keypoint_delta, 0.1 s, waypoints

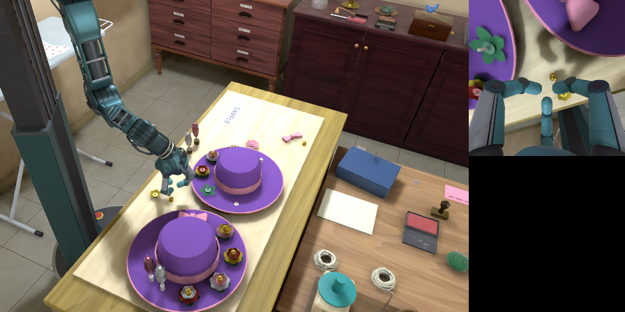R -144 941 864, 0 100 0, -98 0 -20, 20, tips 0 -18 136, 16 9 137, -16 9 136. Base. Camera 1001, 4 68 74, 100 -5 0

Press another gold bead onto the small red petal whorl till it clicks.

R494505494497500497506500503t500500500i499500500m500500500 B500500500
